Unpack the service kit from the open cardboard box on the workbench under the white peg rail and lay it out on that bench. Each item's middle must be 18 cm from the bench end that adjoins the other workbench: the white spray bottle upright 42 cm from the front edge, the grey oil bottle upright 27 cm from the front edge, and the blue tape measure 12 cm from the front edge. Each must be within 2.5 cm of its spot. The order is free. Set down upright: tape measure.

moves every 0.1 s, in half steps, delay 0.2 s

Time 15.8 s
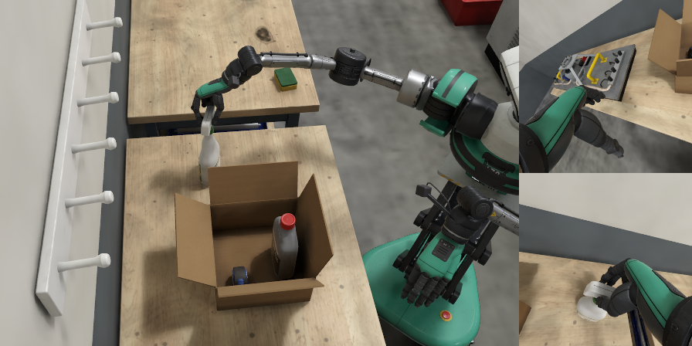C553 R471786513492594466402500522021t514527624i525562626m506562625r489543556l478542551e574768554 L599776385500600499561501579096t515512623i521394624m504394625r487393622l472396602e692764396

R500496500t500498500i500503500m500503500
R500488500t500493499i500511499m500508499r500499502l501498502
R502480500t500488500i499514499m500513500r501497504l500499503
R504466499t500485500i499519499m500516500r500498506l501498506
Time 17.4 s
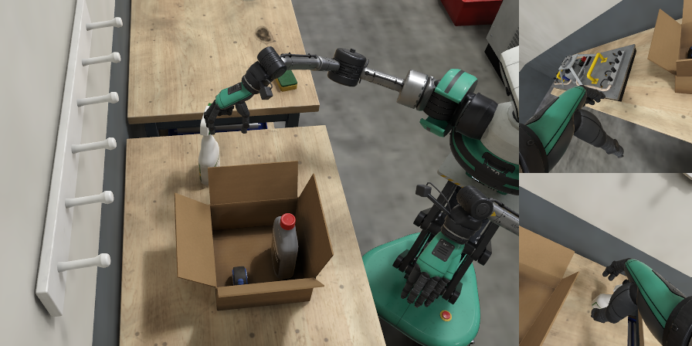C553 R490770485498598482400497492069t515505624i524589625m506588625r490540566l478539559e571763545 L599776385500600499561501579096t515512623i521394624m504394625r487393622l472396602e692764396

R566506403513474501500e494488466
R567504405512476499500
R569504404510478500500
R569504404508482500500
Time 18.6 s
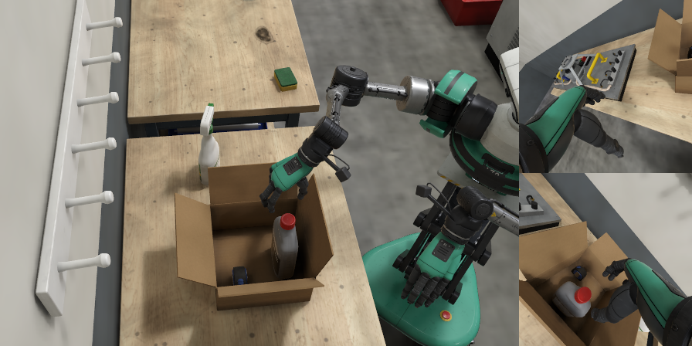C553 R526778434500600500409500459069t515505624i524589625m506588625r490540566l478539559e569760521 L599776385500600499561501579096t515512623i521394624m504394625r487393622l472396602e692763396

R503524497
R500510500
hold
hold
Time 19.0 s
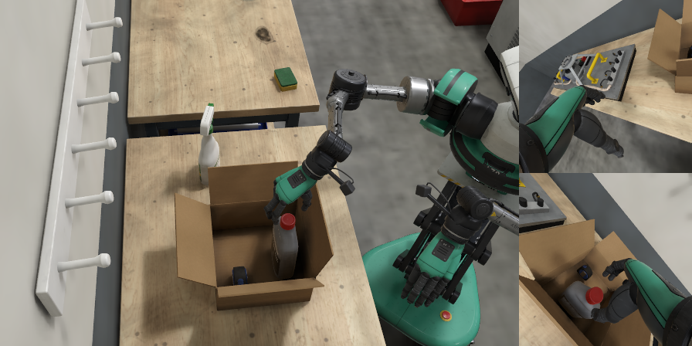C553 R528783432500600500409500458069t515505624i524589625m506588625r490540566l478539559e569761521 L599776385500600499561501579096t515512623i521394624m504394625r487393622l472396602e692764396

hold
R500506502t500506500i500495500m501495500
R500516502
R499528504i500495500m500495500
R499536504t500505500i500495500m500495500
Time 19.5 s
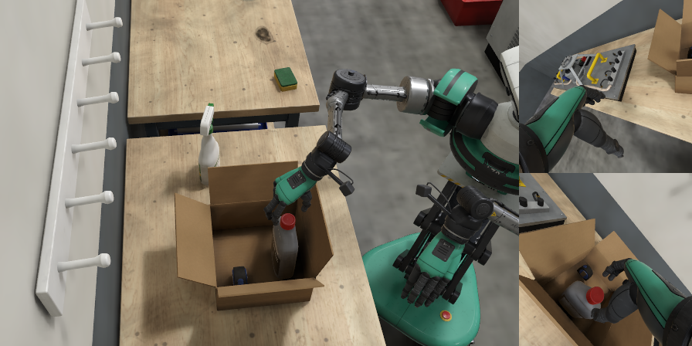C553 R528784432500600500409500458064t515508624i524586625m506586625r490540566l478539559e569762522 L599776385500600499561501579096t515512623i521394624m504394625r487393622l472396602e692764396

R498536502i500495500m500495500
R500530500t499504500i500495500m500495500
R502520500t499504500i500495500m500495500
R502514502t500504500i500495500m500495500
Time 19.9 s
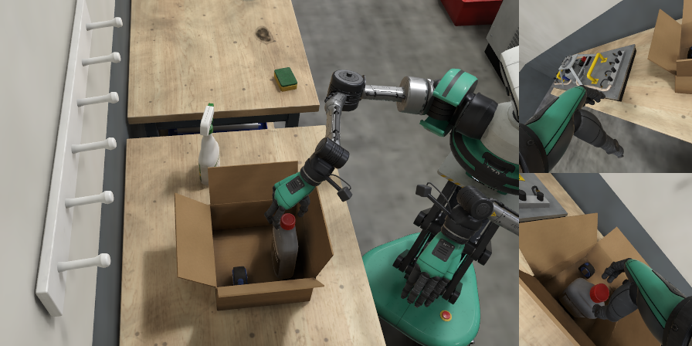C553 R527791432500600500409500458052t516513624i524580625m506580625r490540566l478539559e568765523 L599776385500600499561501579096t515512623i521394624m504394625r487393622l472396602e692764396

Rt500504500i500495500m500495500
Rt500504500i500495500m500495500
Rt500504500i500495500m500495500
Rt500504500i500495500m500495500
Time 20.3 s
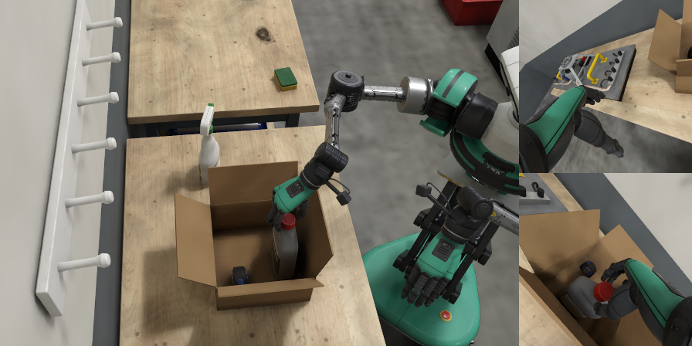C553 R528794432500600500409500458042t515518624i524574625m506574625r490540566l478539559e568765524 L599776385500600499561501579096t515512623i521394624m504394625r487393622l472396602e692764396

Rt500504500i500495500m500495500
Rt500501500i500499500m500499500
Rt501512498i499495499m500495498r500500499l501500499
Rt502523494i498490497m499491496r500500497l501500497
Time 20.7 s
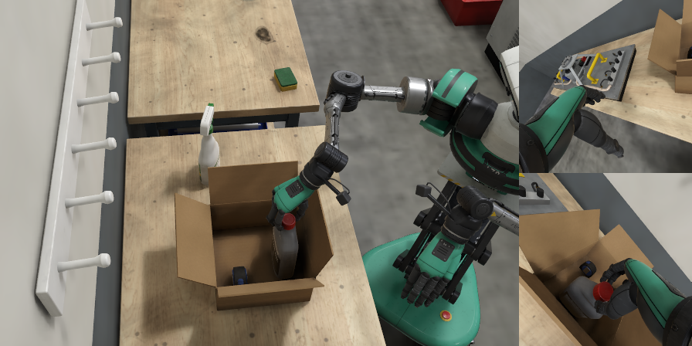C553 R527794432500600500409500458035t515520625i524570626m506570626r490540566l478539559e568765524 L599776385500600499561501579096t515512623i521394624m504394625r487393622l472396602e692764396

R500500500t503530491i498486496m499486495
Ri498486496r500500497
Rt503529491i498484496m500485495r500500497l500500498
Rl501500498
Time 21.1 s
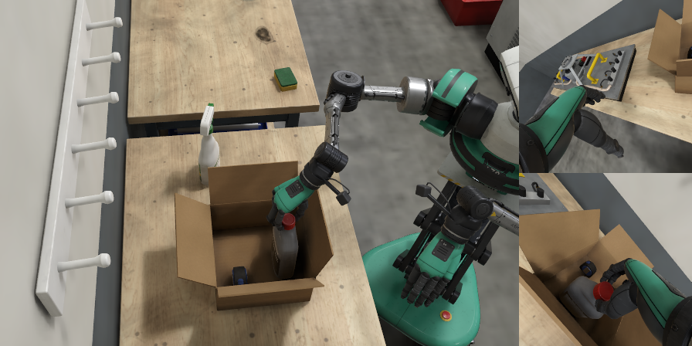C553 R527794432500600500409500458032t514523624i524570625m506570625r490540563l479540557e568765524 L599776385500600499561501579096t515512623i521394624m504394625r487393622l472396602e692764396

Rr500500497l501501498
R500496500r500500497l500501498
R500490500
R500480502r500501497l500500498
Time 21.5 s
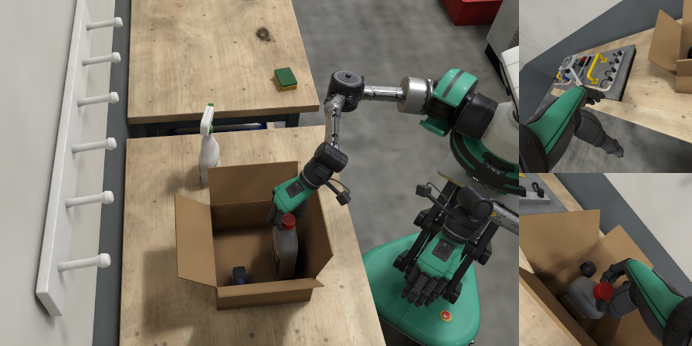C553 R527794432500600500409500458032t514523624i524569625m506569625r490540560l479540554e568765524 L599776385500600499561501579096t515512623i521394624m504394625r487393622l472396602e692764396

R501464504
R499444506l500501498
R500428510
R497410515r500501499
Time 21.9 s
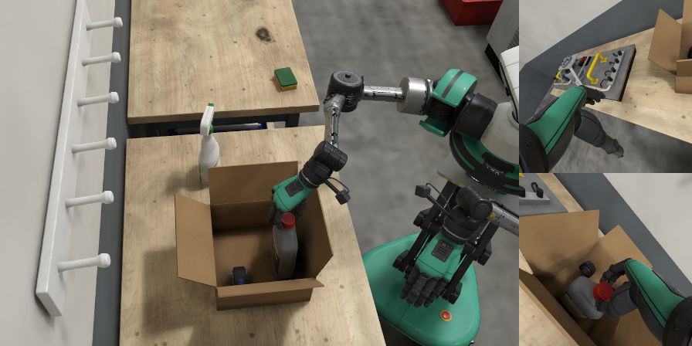C553 R527790433500600500409500458032t515522624i524569625m506569625r490541557l479540552e568764523 L599777384500600499561500579096t515512623i521394624m504394625r487393622l472396602e692764396

R496400519e506462492 Le500502500
R493390524e508458492 Le500504500
R492388528r499502499e512452489
R491382533
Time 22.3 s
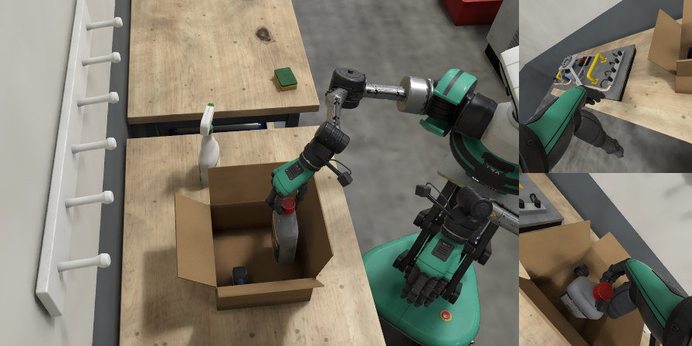C553 R526774436500600500409500458032t515522624i524569625m506569625r490542556l478542551e570758522 L599776384500600499561501579096t515512623i521394624m504394625r487393622l472396602e692764396

R490384535
R490382539
R489390543
R489396552
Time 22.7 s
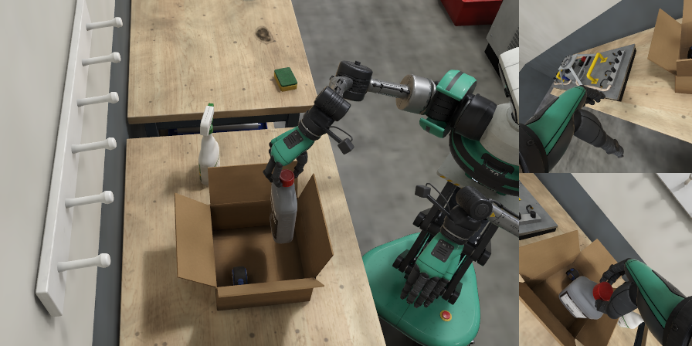C553 R523752442500600500409500458032t515522624i524569625m506569625r490543556l478542551e572749519 L599776384500600499561501579096t515512623i521394624m504394625r487393622l472396602e692764396

R489404560
R487416571
R488428581
R485442589e509476533
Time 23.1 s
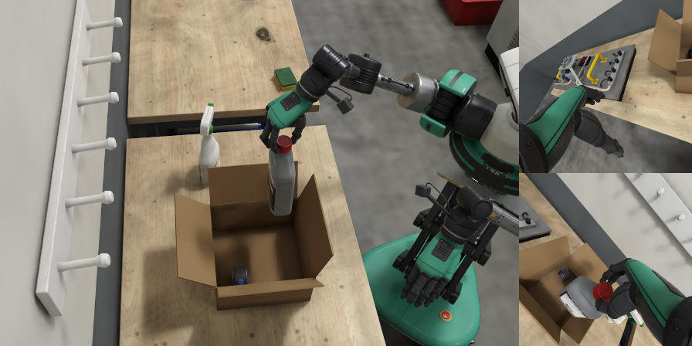C553 R521733453500600500409500458032t515522624i524569625m506569625r490543556l478542551e576740517 L599777384500600499561501579096t515512623i521394624m504394625r487393622l472396602e692764396

R485458598e504486544
R484474602e498500554
R485494604e495518559
R484508602e492528565
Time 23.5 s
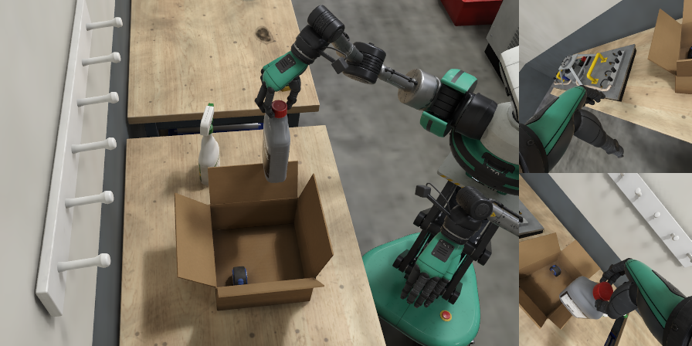C553 R517724471500600500409500458032t515522624i524569625m506569625r490543556l478542551e577738526 L599776385500600499561501579096t515512623i521394624m504394625r487393622l472396602e692764396

R483526598e493540569
R486540591e494548571
R488556583e496556573
R488568574e500564572
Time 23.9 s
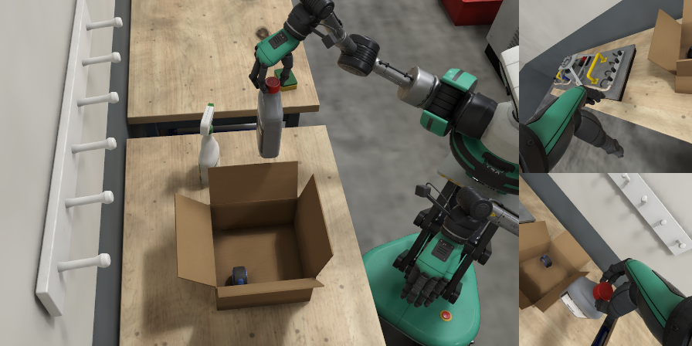C553 R513728491500600500409499458032t515522624i524569625m506569625r490543556l478542551e575745540 L599777385500600499561501579096t515512623i521394624m504394625r487393622l472396602e692764396

R488578566e506564572
R488586556
R491592549
R493598541
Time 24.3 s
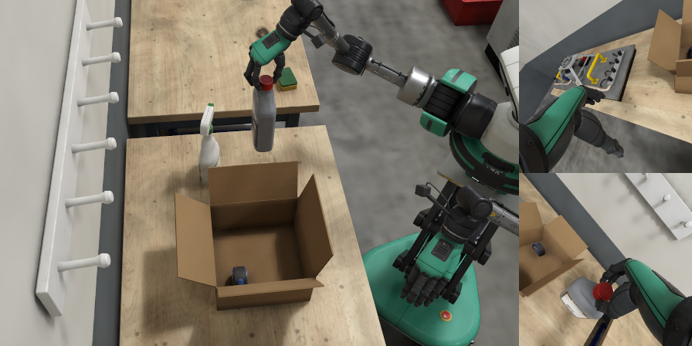C553 R510743506500600500409500458032t515522624i524569625m506569625r490543556l478542551e576758555 L599776385500600499561501579096t515512623i521394624m504394625r487393622l472396602e692764396

R495600534
R496600528
R497598523
R498594519e533536544
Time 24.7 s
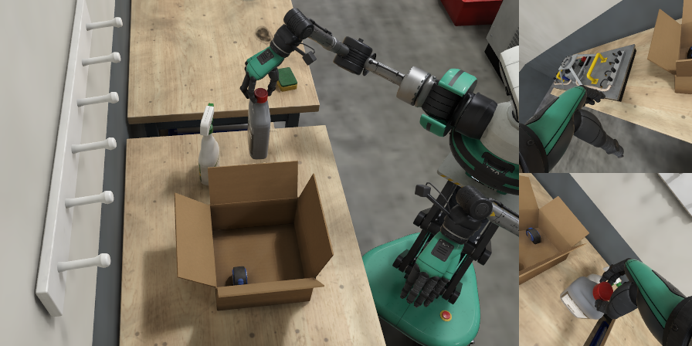C553 R508765514500600500409500458032t515522624i524569626m506569625r490543556l478542551e582769568 L599777385500600499561501579096t515512623i521394624m504394625r487393622l472396602e692764396

R501586512e528532533 Le498502500
R502574508
R503556503
R502546502
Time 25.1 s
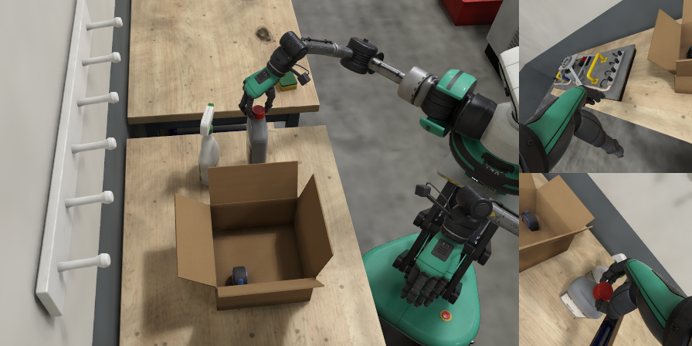C553 R507785517500600500409500458032t515522624i524569626m506569625r490543556l478542551e588776575 L599777385500600499561501579096t515512623i521394624m504394625r487393622l472396602e692764396

R504532499
R504518499
R502506500
R502500502
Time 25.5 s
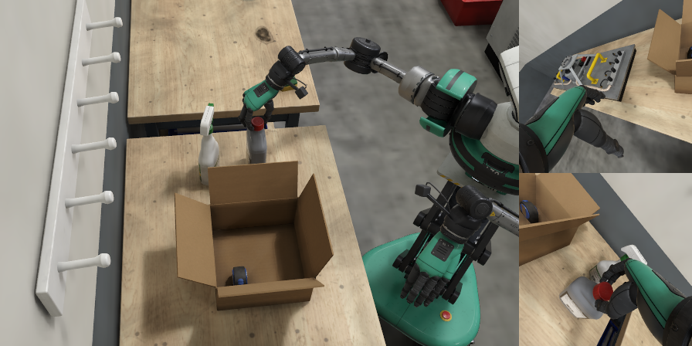C553 R507795517500600500409500458032t515522624i524569626m506569625r490543556l478542551e590777578 L599776385500600499561501579096t515512623i521394624m504394625r487393622l472396602e692764396

hold
R500500502
hold
hold
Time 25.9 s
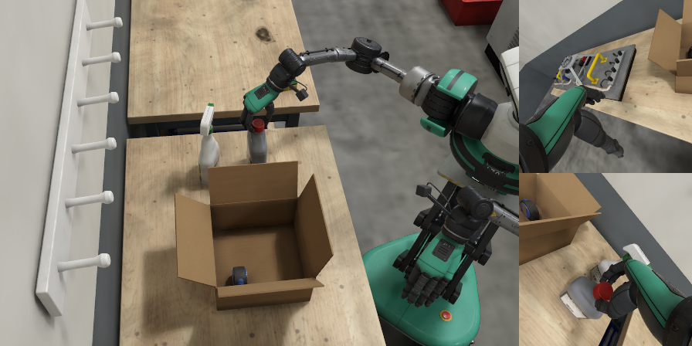C553 R508795517500600500409500458032t515523624i524569625m506569625r490543556l478542551e590777578 L599776385500600499561501579096t515512623i521394624m504394625r487393622l472396602e692764396

R500504502t502523494i498489497m500489496
R500502502t501508499i499496499m500496499
R500500502t500499500i500501500m500501500
Rt500499500i500501500
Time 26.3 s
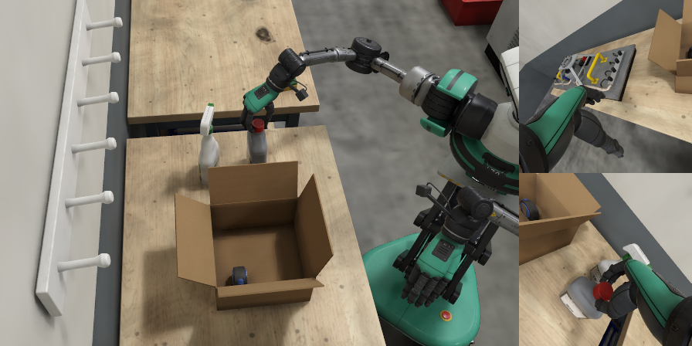C553 R507795517499600500409499458032t515522624i524569625m506569625r490543556l478542551e590777578 L599776385500600499561501579096t515512623i521394624m504394625r487393622l472396602e692764396

R500498502t499499500i500502500m500502500
R500496502t499498500i500502500m500502500
R500488502t499495500i500505500m500506500r500499501l500499501
R500478500t500491500i500510500m500510500r500499502
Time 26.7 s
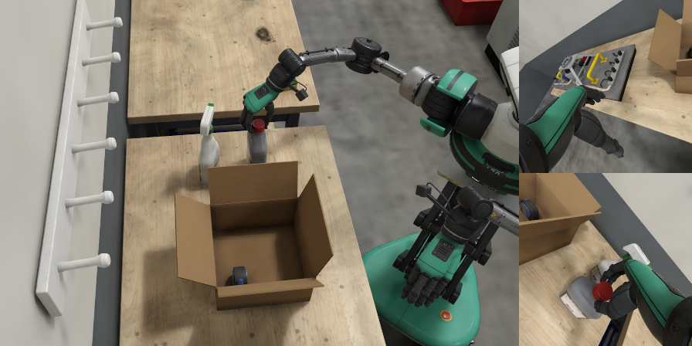C553 R508795517500600500409500458037t515520625i524572626m506571625r490543556l478542551e590777578 L599776385500600499561501579096t515512623i521394624m504394625r487393622l472396602e692764396

R502462498t500487500i500514500m500515500r500498506l501498505
R502450498i500512500m500512500r500499504l501499504
R500448500r500499507
R500454500r500499505l501499503
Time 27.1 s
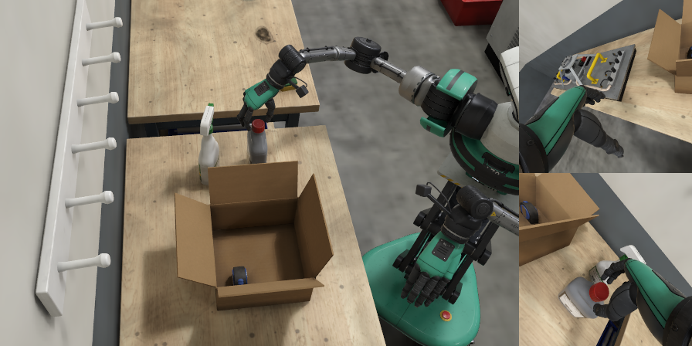C553 R508790517500600500409500458059t515510625i524584626m506583626r490541559l478540554e589776577 L599776385500600499561501579096t515512623i521394624m504394625r487393622l472396602e692764396

R500468500
R500480500l501499503
R500490500r500500501l500500502
hold
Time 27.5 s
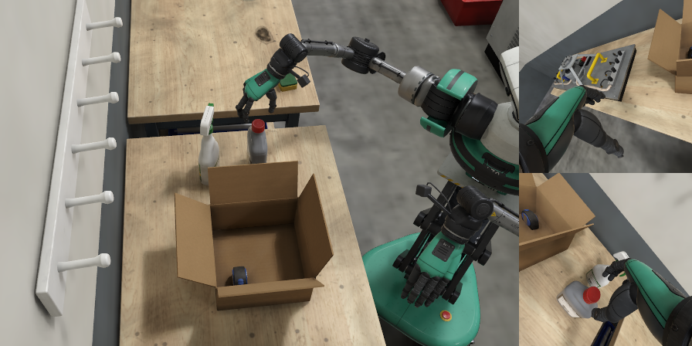C553 R507782518500600500409500458068t515506625i524588626m506588626r490540565l479539558e587774574 L599776385500600499561501579096t515512623i521394624m504394625r487393622l472396602e692764396

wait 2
Rt500499500i499501500m500499500
Rt500496500i497505500m499488496
Rt501490500i495512500m499466480
Rt500485499i494514499m499460462
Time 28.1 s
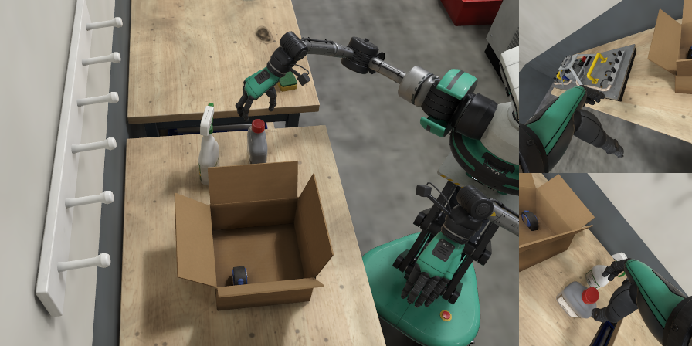C553 R507781517500600500409500458068t515505625i524589626m506587625r490540566l479539559e586774574 L599776385500600499561501579096t515512623i521394624m504394625r487393622l472396602e692764396

Rt500486498i494511498m501470458
Ri498506498
Ri498503499m501497485
Rm500499494
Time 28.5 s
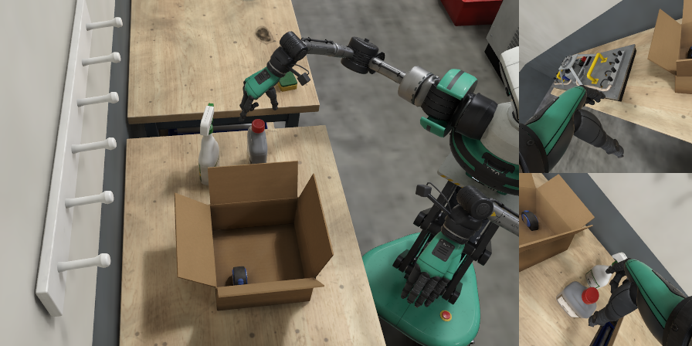C553 R507781517500600500409500458070t515490624i517604625m505545585r490540566l479539559e586774574 L599776385500600499561501579096t515512623i521394624m504394625r487393622l472396602e692764396

Rm500500496
Rt500502501i499500500
R501498496498500498500t500511502i499494502
R499498488t500517502i499489502
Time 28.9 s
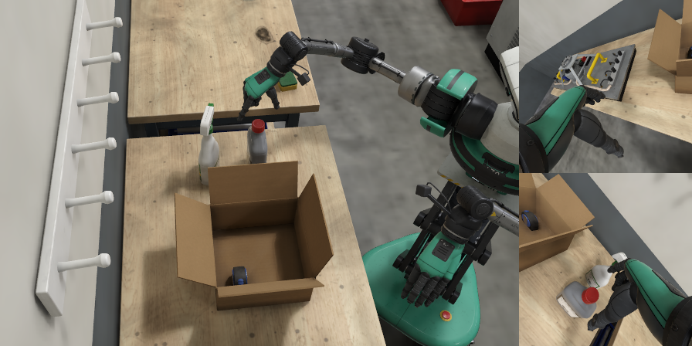C553 R507781517500600500409500458072t515488623i515606624m506544575r490540566l479539559e586774574 L599776385500600499561501579096t515512623i521394624m504394625r487393622l472396602e692764396

R498496474493502497500t500514501i500489502
R497494460489504496500t500510500i500489500
R497492441482506494500t500507499i500491499
R495490425478508493500i500491499
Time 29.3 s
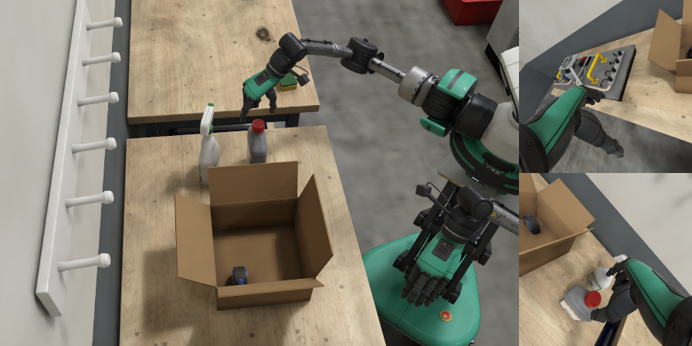C553 R507780513502600495409500459049t515504625i515593626m506544574r490540566l479539559e585773572 L599776385500600499561501579096t515512623i521394624m504394625r487393622l472396602e692764396

R494490409473510492500t500504500i500498500
R493490399469510491500t501513499i501489500m500500498r500500498l500501499
R495492395469510491500t500501500i500498500m500499500r500500501l500500501
R495498395473510492500t500498500i500499500m500500501r500500501l500500501
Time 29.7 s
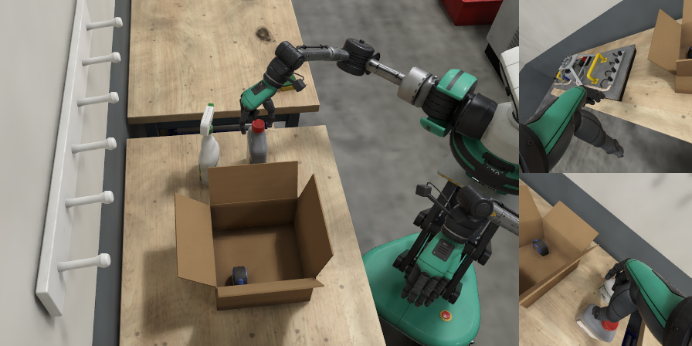C553 R506778495507597478406498465038t515512624i515585625m506544574r490540566l479539559e580770566 L599776385500600499561501579096t515512623i521394624m504394625r487393622l472396602e692764396

R495506395478508493500m500500501r500500501
R493514395483506496500e477484452
R491526395487504497500e480484449
R491536397e481482445
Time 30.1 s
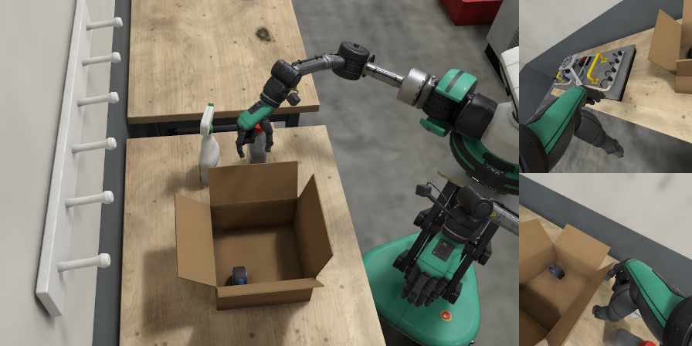C553 R505779473511592462404499470039t515510624i515583625m506544574r490540566l478539560e575767557 L599776385500600499561501579096t515512623i521394624m504394625r487393622l472396602e692764396

R490548402
R490552404
R489560406
R489562406498500502500
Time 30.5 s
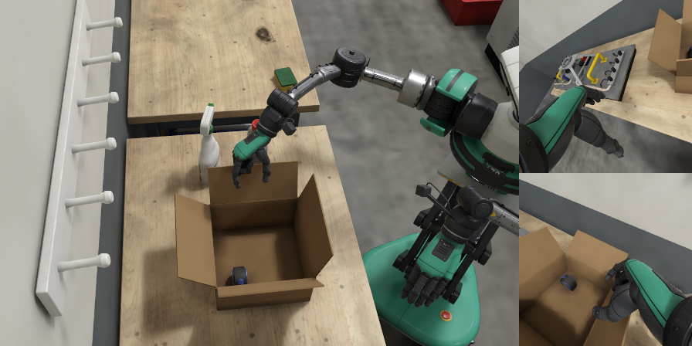C553 R503788452511591460404499471039t515510624i515584625m506544574r490540566l478539560e571765545 L599776385500600499561501579096t515512623i521394624m504394625r487393622l472396602e692764396

R489562408
R490564410
R488566412
R490570418e502516418
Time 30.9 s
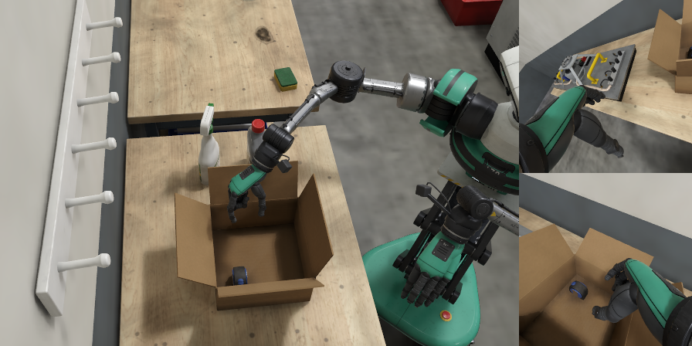C553 R500800434511591459404499471039t515510624i515584625m506544574r490540566l478539560e568766529 L599776385500600499561501579096t515512623i521394624m504394625r487393622l472396602e692764396

R490570430e505518423
R493570444e508522435
R494564463
R497558476
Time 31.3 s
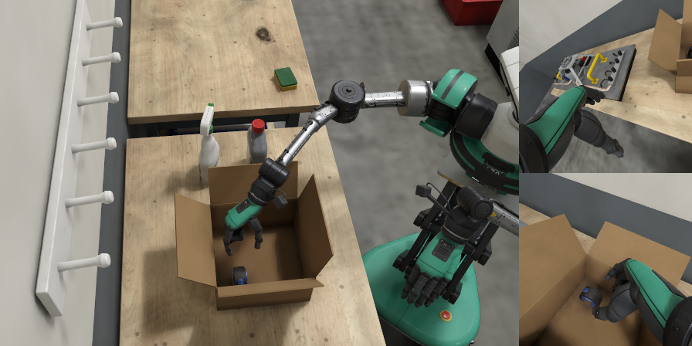C553 R499814419511591459404499471039t515510624i515584625m506544574r490540566l478539560e569770513 L599776384500600499561501579096t515512623i521394624m504394625r487393622l472396602e692764396

R497542488
R499530496
R498514500
R500506500
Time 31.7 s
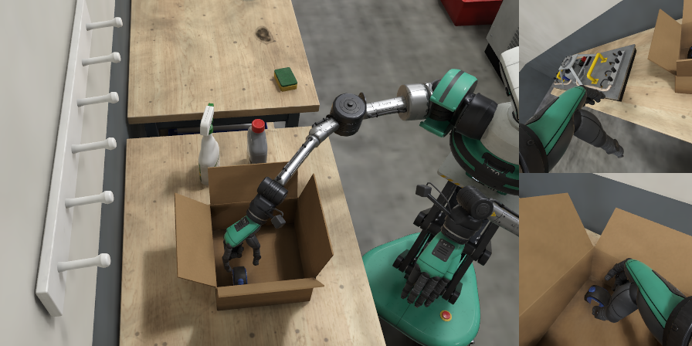C553 R498823415511591459404498471039t515510624i515584625m506544574r490540566l478539560e570774508 L599776385500600499561501579096t515512623i521394624m504394625r487393622l472396602e692764396

hold
hold
hold
Re500492500
Re502482498
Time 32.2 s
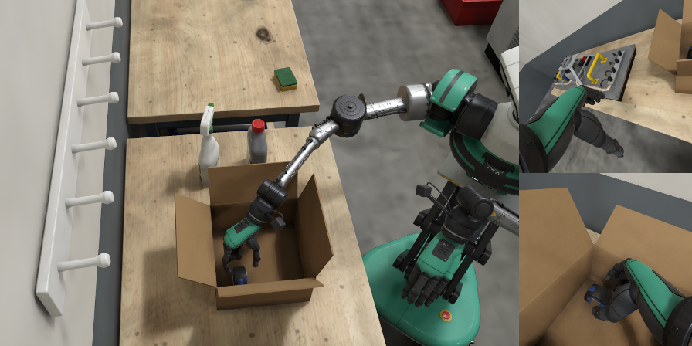C553 R498824415510591459404498471039t515510624i515584625m506544574r490540566l478539560e570774508 L599776385500600499561501579096t515512623i521394624m504394625r487393622l472396602e692764396

Re503474497
Re503472493
Re502476491
Re504474489
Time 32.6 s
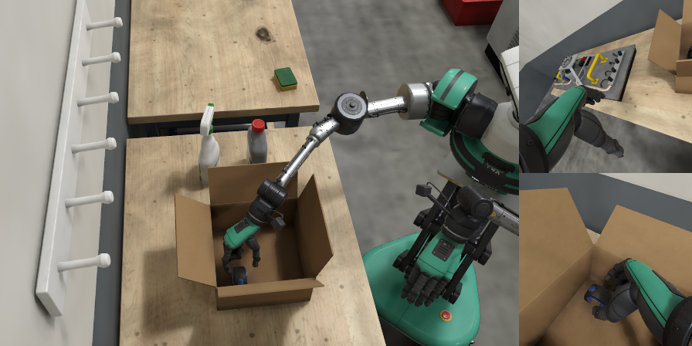C553 R498824415510591459404498471039t515510624i515584625m506544574r490540566l478539560e570770507 L599776385500600499561501579096t515512623i521394624m504394625r487393622l472396602e692764396

Re506472488
Re508472488
R500498502
hold
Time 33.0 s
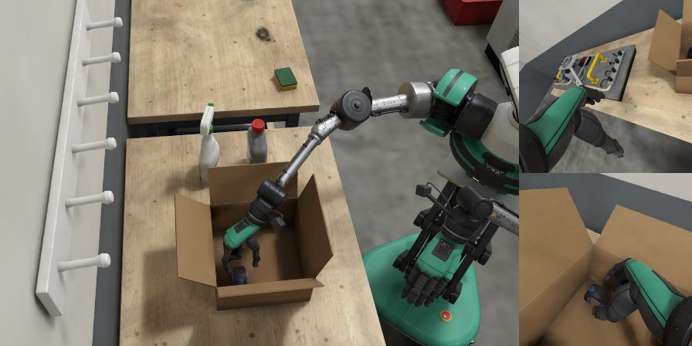C553 R498825415511591459404498471039t515510624i515584625m506544574r490540566l478539560e571765505 L599776385500600499561501579096t515512623i521394624m504394625r487393622l472396602e692764396

hold
hold
R500500500t500502500
R500508498t500506500i500495500
R497516497500502500500
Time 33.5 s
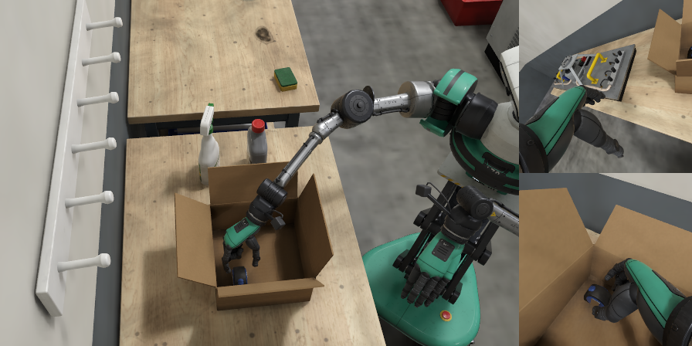C553 R498824415511591459404498471039t515510624i515584625m506544574r490540566l478539560e572764505 L599776385500600499561501579096t515512623i521394624m504394625r487393622l472396602e692764396

R496530493t500505500i500495500
R496538491t500504500i500495500e502536483
R498542492t500503500i500495500e501542487
R497534497500502500500t500503500i500495500
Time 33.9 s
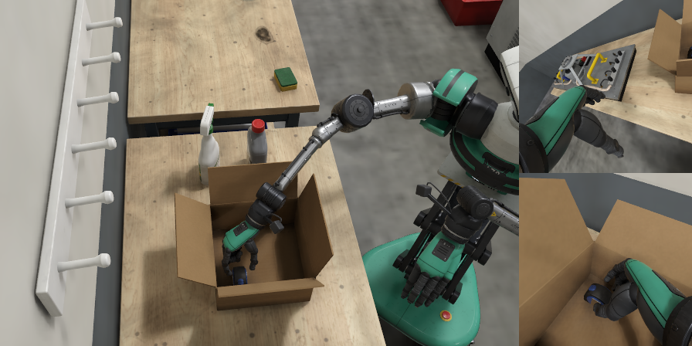C553 R497830414510591459404498472030t515516624i515578626m506544574r490540566l478539560e572769502 L599776385500600499561501579096t515512623i521394624m504394625r487393622l472396602e692764396

R498522498t500504500i500494500
R500512500t500504500i500494500
R500506500t500504500i500494500
R500502500t500504500i500494500
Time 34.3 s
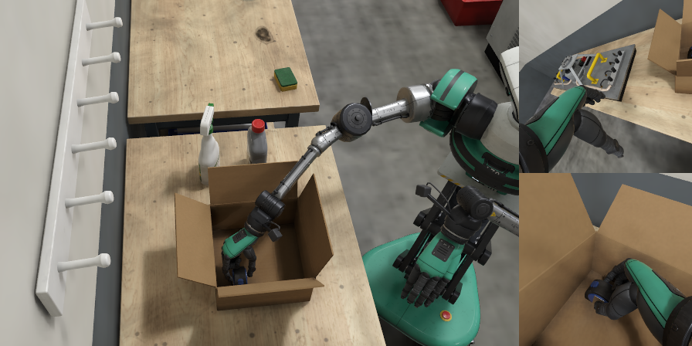C553 R497835414510591459404498473022t515520624i515571626m506544574r490540566l478539560e572773501 L599776385500600499561501579096t515512623i521394624m504394625r487393622l472396602e692764396

Rt500504500i500494500
Rt500504500i500499500
Rt500502500i500495499
Rt500509498i501489497m500500498r500500498l501500498
Rt501515496i502482495m500500497r500500497
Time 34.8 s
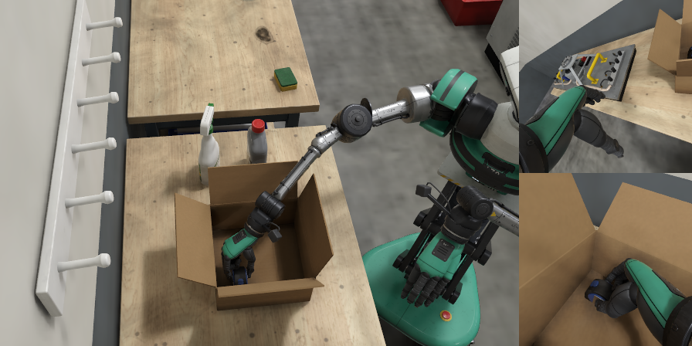C553 R497835413510591459404498473017t515524625i515568626m506544574r490540566l478539560e572774500 L599776385500600499561501579096t515512623i521394624m504394625r487393622l472396602e692764396

Rt501517495i503481494m500500497l501501497
Rt501518495i503481494m500500497r500500497l501501497
Rm500500497r500500497
Rm500500497l500500498
Rm500500497r500500497l500500498
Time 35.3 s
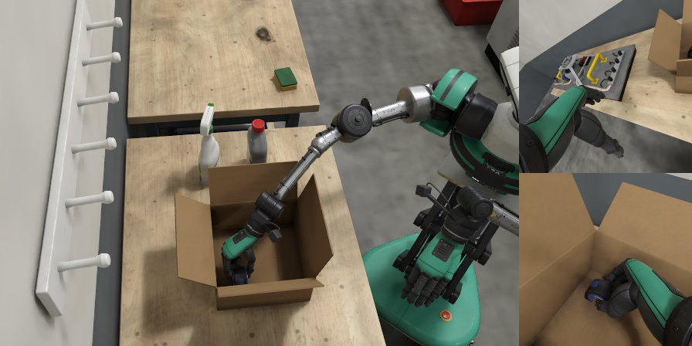C553 R497835413510591459404498473016t515524624i515566625m506544570r490540562l479540556e573774500 L599776385500600499561501579096t515512623i521394624m504394625r487393622l472396602e692764396

hold
R502496500m500500497r500501497l500501498
R502490500
R501480504500498500500m500500497r500501497l500501498
R504468507500496500500
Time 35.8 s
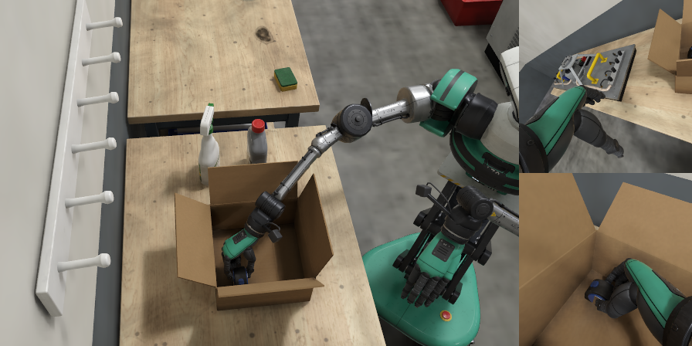C553 R497835413510591459404498473016t514524624i515566625m507544566r490541559l478541553e572773500 L599776385500600499561501579096t515512623i521394624m504394625r487393622l472396602e692764396

R509456514498492500500
R513442522498490500500t503518496m500501498r500501499l500501499
R517432531500484500500
R521422538500480498500
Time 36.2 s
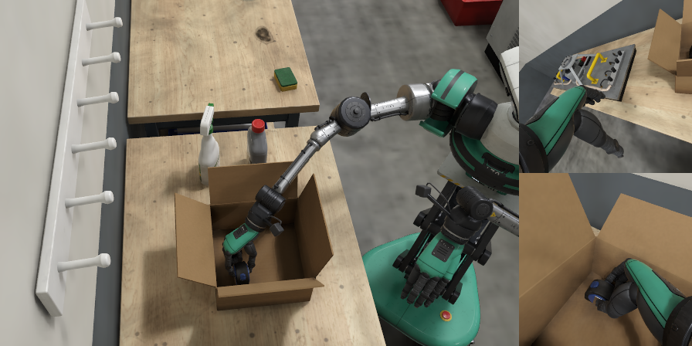C553 R498828416511591459405498468016t514524624i515566625m507544564r490541557l478541552e571769507 L599776384500600499561501579096t515512623i521394624m504394625r487393622l472396602e692764396

R527416547500474498500e493466576
R533412556500470498500e494468581
R537410561500466500500e500476580
R540412567500462500500e501490576
